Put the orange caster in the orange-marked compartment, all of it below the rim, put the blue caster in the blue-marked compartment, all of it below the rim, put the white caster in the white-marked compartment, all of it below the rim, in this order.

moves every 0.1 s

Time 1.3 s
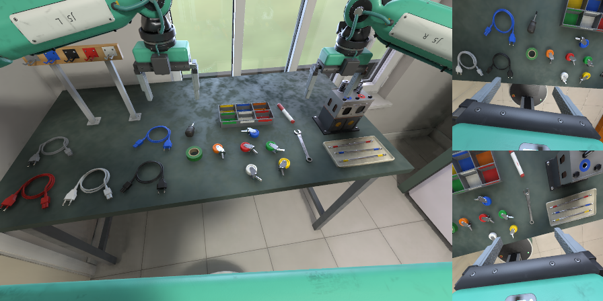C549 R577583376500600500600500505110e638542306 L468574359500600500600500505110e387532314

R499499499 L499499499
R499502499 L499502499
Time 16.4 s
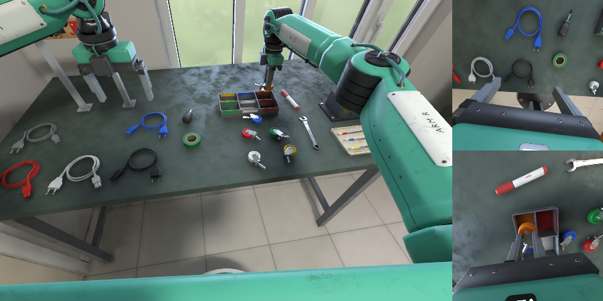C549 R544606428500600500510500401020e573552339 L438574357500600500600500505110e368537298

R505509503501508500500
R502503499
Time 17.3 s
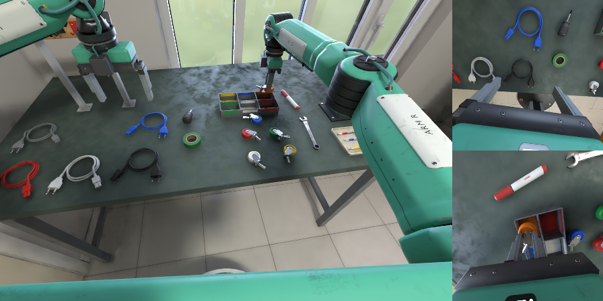C549 R545609429500600500503500400020e570554339 L438574357500600500600500505110e368537298

hold
hold
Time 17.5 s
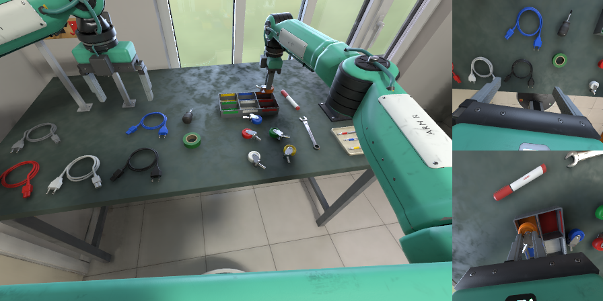C549 R545609429500600500503500400020e571554339 L438574357500600500600500505110e368537298

hold
hold
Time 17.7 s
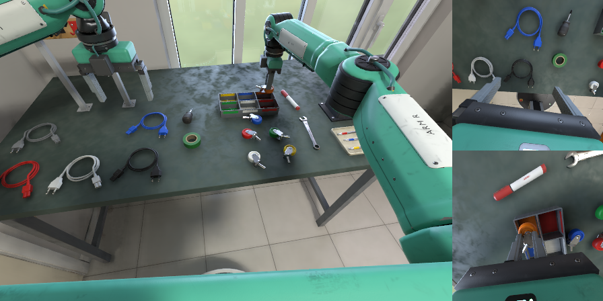C549 R545609429500600500503500400020e571553339 L438574357500600500600500505110e368537298

R502502496
R503506496500501500500
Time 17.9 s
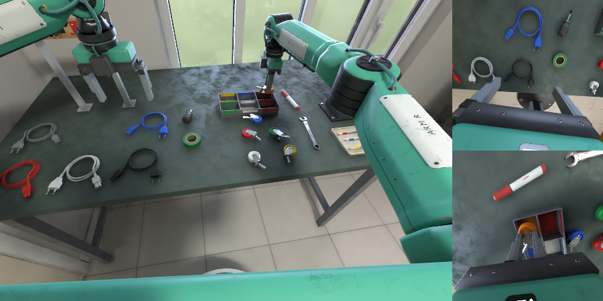C549 R546610429500600500503500400020e572554339 L438574357500600500600500505110e368537299

R503508496
R502507497500501500500
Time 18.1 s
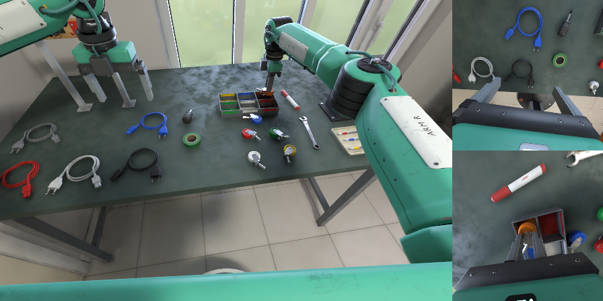C549 R546612428500600500502500400020e573555339 L438574357500600500600500505110e368537298

R502508497
R501510497
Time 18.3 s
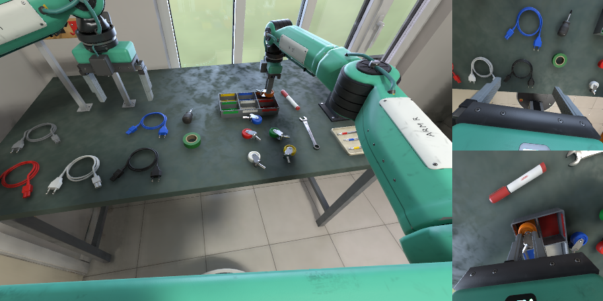C549 R546614428500600500501500400020e573556339 L438574357500600500600500505110e368537299

R501513498
R501515498
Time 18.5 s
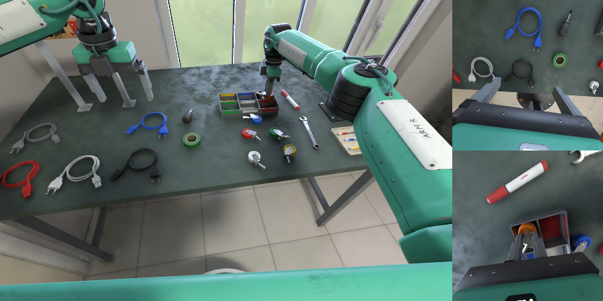C549 R546618429500600499501499400020e573557339 L438574357500600500600500505110e368537299

R501513497
R501510497
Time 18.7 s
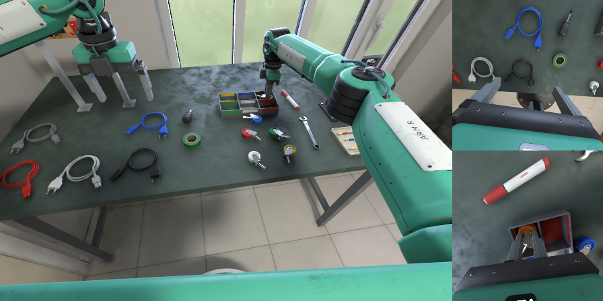C549 R546620428500600500501500400020e573559339 L438574357500600500600500505110e368537298

hold
R500501498
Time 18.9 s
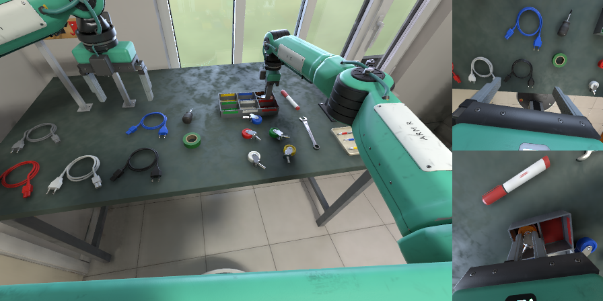C549 R546621429500600500501500400020e573559339 L438574357500600500600500505110e368537299

hold
hold
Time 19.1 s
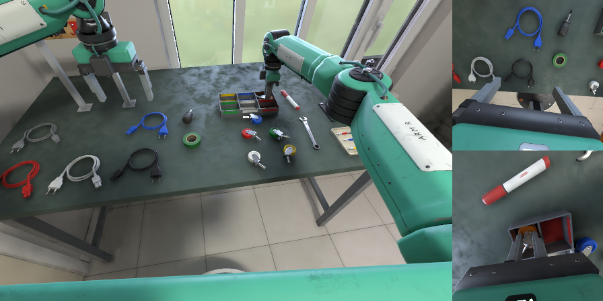C549 R546621429500600500501500400020e572560339 L438574357500600500600500505110e368537299

R501499498
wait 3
R500499497500500500510
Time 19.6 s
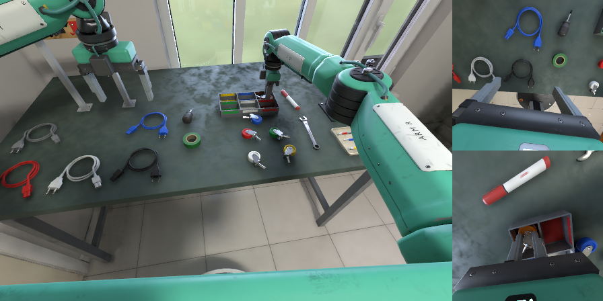C549 R546621429500600500501500400020e572559339 L438574357500600500600500505110e368537299

R500499497500500500503
hold
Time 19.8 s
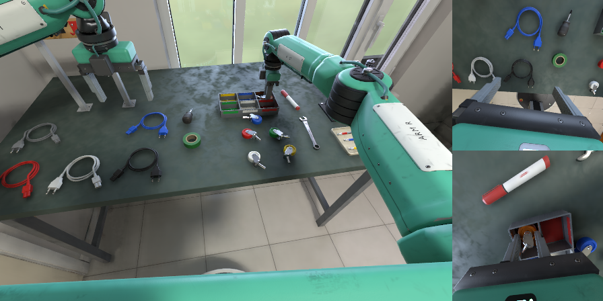C549 R546621429500600500501500400025e572559339 L438574357500600500600500505110e368537299

R501494498
R501487497
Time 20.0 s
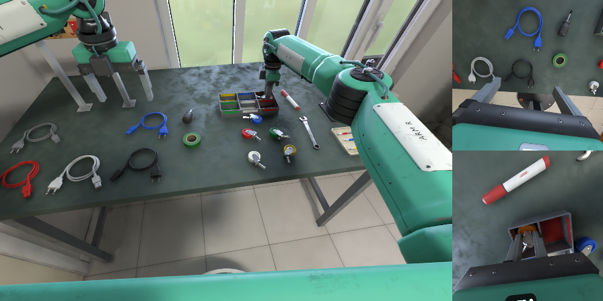C549 R546620428500600499501499400023e572559339 L438574357500600500600500505110e368537298

R499478493501504500500
R496471488501508500505
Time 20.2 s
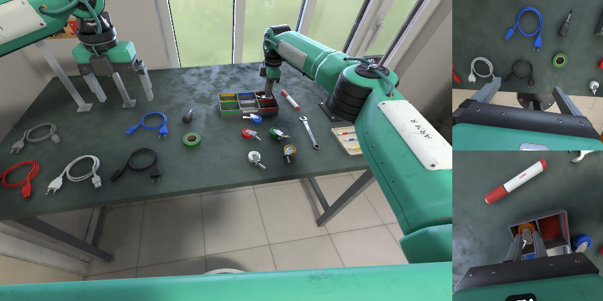C549 R546616428500600500499500400023e575557339 L438574357500600500600500505110e368537298

R490476476500514501500
R483488463500520501500
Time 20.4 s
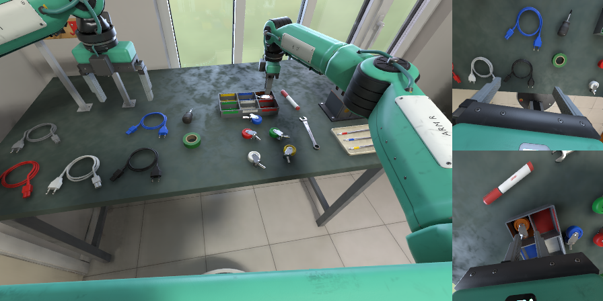C549 R543610423500600500489500401028e582553338 L438574357500600500600500505110e368537298

R481498457500522500500
R480501455499523500500
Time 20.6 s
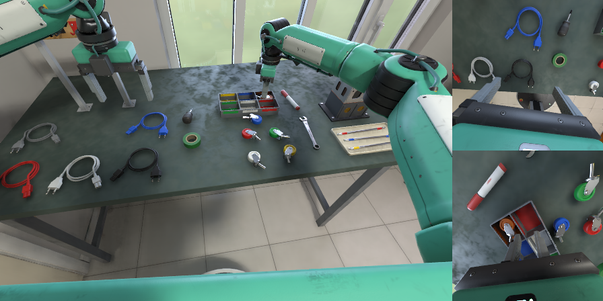C549 R539610414500600501473501404028e591552336 L438574357500600500600500505110e368537299

R480503458499522501500
R482504461499520501500
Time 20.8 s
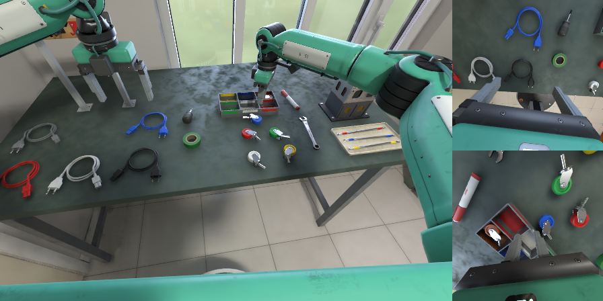C549 R535610406500600501458501409028e596551334 L438574357500600500600500505110e368537299

R486507469499516501500
R490509479499511500500
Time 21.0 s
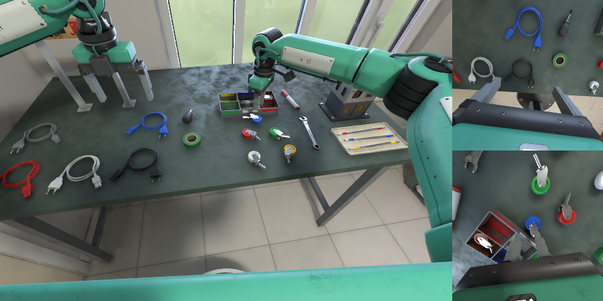C549 R532612399500600500447500415028e599552334 L438574357500600500600500505110e368537299

R495507489
R498502496500501500500
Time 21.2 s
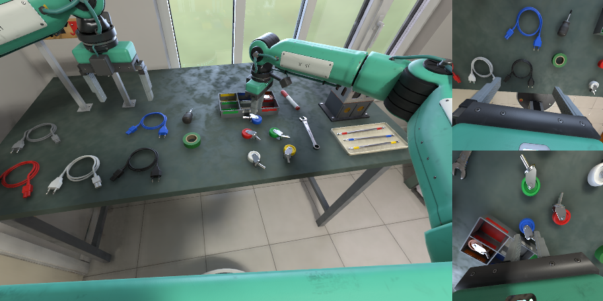C549 R531614396500600500443500418028e599552333 L438574357500600500600500505110e368537299

R500500498
hold
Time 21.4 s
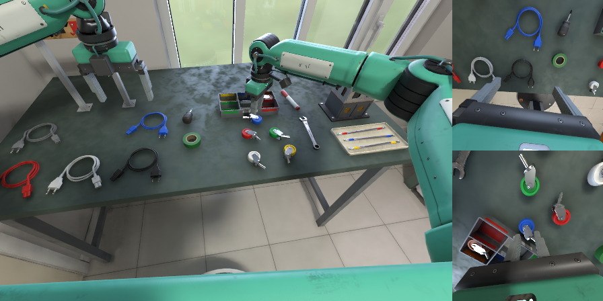C549 R531614396500600500443500418028e599553333 L438574357500600500600500505110e368537299

hold
R501505499500501500500
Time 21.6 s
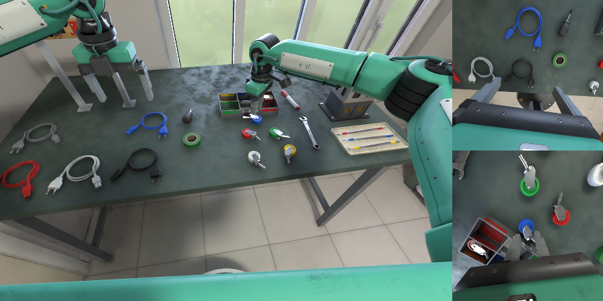C549 R531614396500600500443500418028e599553333 L438574357500600500600500505110e368537299

R502512499
R502515498500501500500
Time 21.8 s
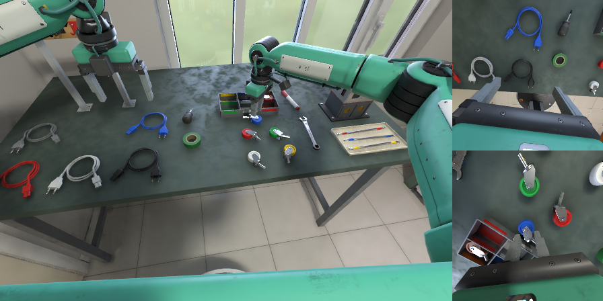C549 R531616396500600500442500418028e599554333 L438574357500600500600500505110e368537299

R501514498
R500510499
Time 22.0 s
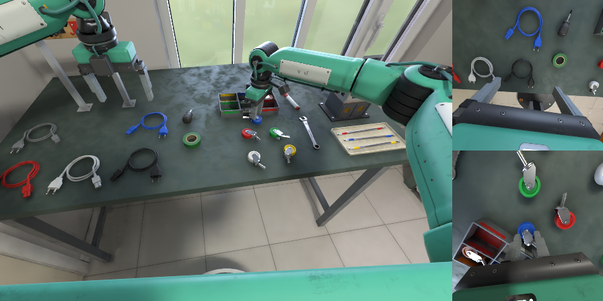C549 R531620396500600500442500419028e600555333 L438574357500600500600500505110e368537299

R500507499
R500504499
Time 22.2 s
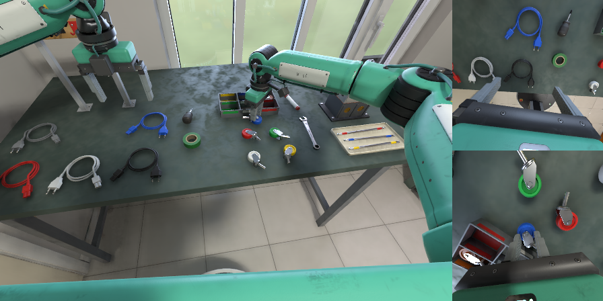C549 R531621396500600500442500419028e599556333 L438574357500600500600500505110e368537299

R501502499
R501502499500500501487
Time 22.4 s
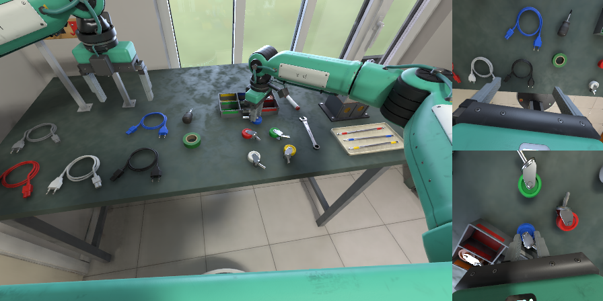C549 R531622396500600500442500419028e599557334 L438574357500600500600500505110e368537299

hold
hold
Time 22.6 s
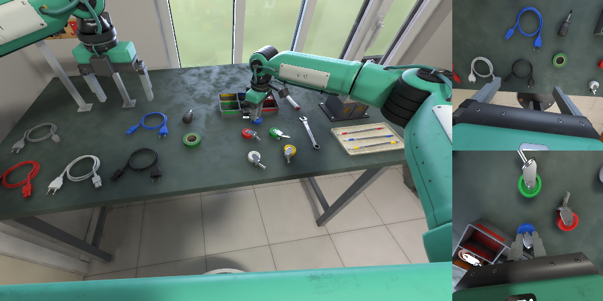C549 R531622396500600500442500419020e600557333 L438574357500600500600500505110e368537299

hold
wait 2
R500492499
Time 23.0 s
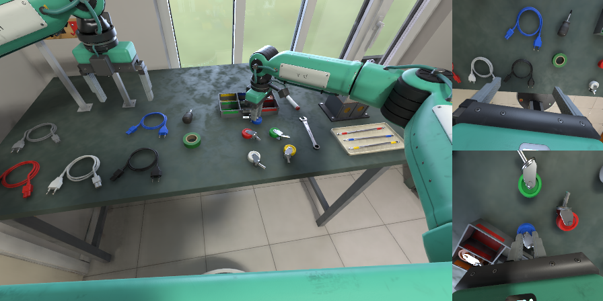C549 R531622396500600500442500419020e600557333 L438574357500600500600500505110e368537299

R500481499
R500465500500495500500
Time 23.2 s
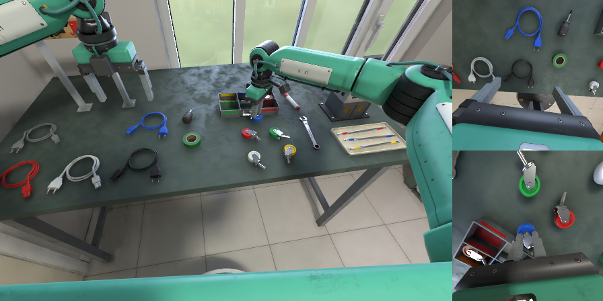C549 R531617396500600500443500418020e600555333 L438574357500600500600500505110e368537298

R500458503500488499500
R498462516500481500500
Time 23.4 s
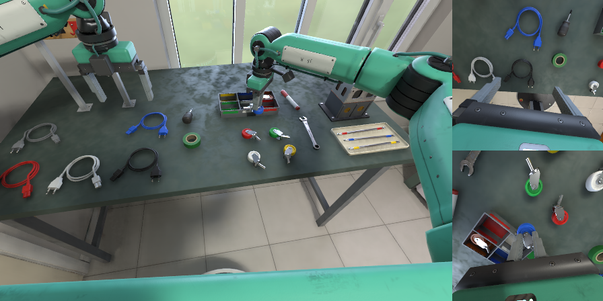C549 R531607398500600500452500412020e599551333 L438574357500600500600500505110e368537299

R496472531500475500500
R495487541500473500500
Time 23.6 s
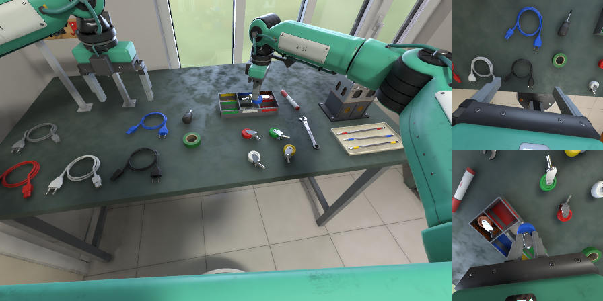C549 R530603406500600499470499404020e594549335 L438574357500600500600500505110e368537299

R494497544501473500500
R494504541501475500500
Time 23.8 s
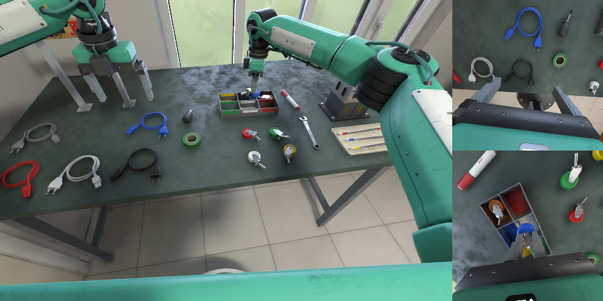C549 R528603415499600499490499401020e584549337 L438574357500600500600500505110e368537299

R495505537501477500500
R497509528502481499500
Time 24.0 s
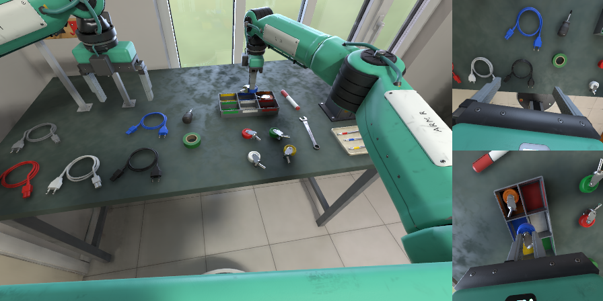C549 R527604422499600499506499400020e572551339 L438574357500600500600500505110e368537298

R498514518502485499500
R500514509501490500500
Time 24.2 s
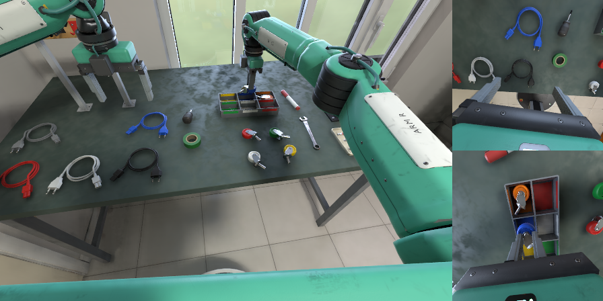C549 R526608426500600499516499401020e563553339 L438574357500600500600500505110e368537299

hold
R502501499501499500500
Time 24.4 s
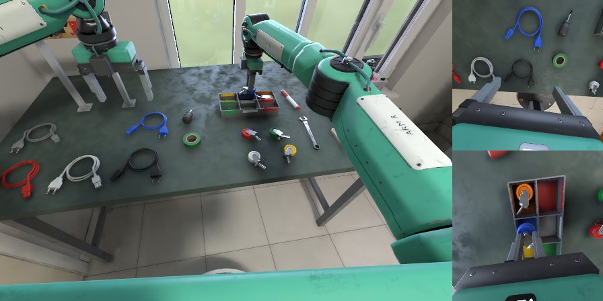C549 R526609427500600500518500402020e559554339 L438574357500600500600500505110e368537298

hold
hold
